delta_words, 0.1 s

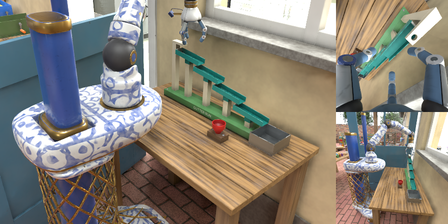R 112 456 1530, 5 100 4, 64 -6 76, 79, tips 0 -48 147, 41 24 147, -41 23 147. Base. Camera 800, 1 48 88, 100 -1 0

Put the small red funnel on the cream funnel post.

R right 22 down 15 near 51 ccw 7 tipright 3 open 1t500500500i500500500m500500500 B500500500
